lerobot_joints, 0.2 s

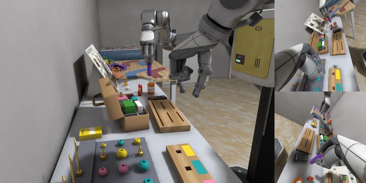R joints 45 69 -19 133 99 -78 -2, 501 -211 199, 1 -1 -100, 33 95 0, 12, tips 16 37 134, 26 64 135, 6 65 136, -11 47 60. L joints 114 97 -109 132 115 -41 -14, 504 287 204, 0 1 -100, -50 87 0, 13, tips 15 -30 134, 16 -71 136, 7 -47 79, -11 -43 71. Torso joints 628. Base. Camera 698 730 354, -13 -94 -31, -99 15 -3
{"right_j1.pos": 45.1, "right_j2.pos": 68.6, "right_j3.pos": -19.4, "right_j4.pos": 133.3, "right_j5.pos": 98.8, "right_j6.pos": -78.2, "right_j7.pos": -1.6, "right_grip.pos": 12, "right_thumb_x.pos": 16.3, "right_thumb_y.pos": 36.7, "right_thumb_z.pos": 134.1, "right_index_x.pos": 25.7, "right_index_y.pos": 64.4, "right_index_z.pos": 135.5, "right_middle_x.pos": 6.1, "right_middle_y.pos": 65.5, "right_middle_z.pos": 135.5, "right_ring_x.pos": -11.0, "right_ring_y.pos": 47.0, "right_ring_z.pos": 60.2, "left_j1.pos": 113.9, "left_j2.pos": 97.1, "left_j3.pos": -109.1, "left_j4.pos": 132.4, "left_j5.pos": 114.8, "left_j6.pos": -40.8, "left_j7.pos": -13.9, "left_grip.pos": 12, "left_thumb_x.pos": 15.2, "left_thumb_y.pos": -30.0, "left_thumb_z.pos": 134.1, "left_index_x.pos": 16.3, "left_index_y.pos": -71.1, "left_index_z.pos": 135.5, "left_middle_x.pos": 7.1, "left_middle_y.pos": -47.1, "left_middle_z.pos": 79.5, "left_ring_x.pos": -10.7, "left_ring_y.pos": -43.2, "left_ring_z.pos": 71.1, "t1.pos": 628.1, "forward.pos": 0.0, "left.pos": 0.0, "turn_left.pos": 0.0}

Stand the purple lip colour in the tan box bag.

{"right_j1.pos": 53.6, "right_j2.pos": 61.1, "right_j3.pos": -27.4, "right_j4.pos": 133.8, "right_j5.pos": 89.0, "right_j6.pos": -79.1, "right_j7.pos": 12.6, "right_grip.pos": 0, "right_thumb_x.pos": 15.3, "right_thumb_y.pos": 52.8, "right_thumb_z.pos": 129.0, "right_index_x.pos": 24.1, "right_index_y.pos": 57.1, "right_index_z.pos": 132.4, "right_middle_x.pos": 6.3, "right_middle_y.pos": 56.8, "right_middle_z.pos": 131.4, "right_ring_x.pos": -11.0, "right_ring_y.pos": 46.4, "right_ring_z.pos": 60.1, "left_j1.pos": 113.8, "left_j2.pos": 97.1, "left_j3.pos": -109.1, "left_j4.pos": 132.4, "left_j5.pos": 115.0, "left_j6.pos": -40.8, "left_j7.pos": -14.0, "left_grip.pos": 13, "left_thumb_x.pos": 14.9, "left_thumb_y.pos": -29.6, "left_thumb_z.pos": 134.1, "left_index_x.pos": 16.0, "left_index_y.pos": -71.6, "left_index_z.pos": 135.4, "left_middle_x.pos": 7.1, "left_middle_y.pos": -47.2, "left_middle_z.pos": 79.7, "left_ring_x.pos": -11.3, "left_ring_y.pos": -43.1, "left_ring_z.pos": 71.1, "t1.pos": 628.2, "forward.pos": 0.0, "left.pos": 0.0, "turn_left.pos": 0.0}
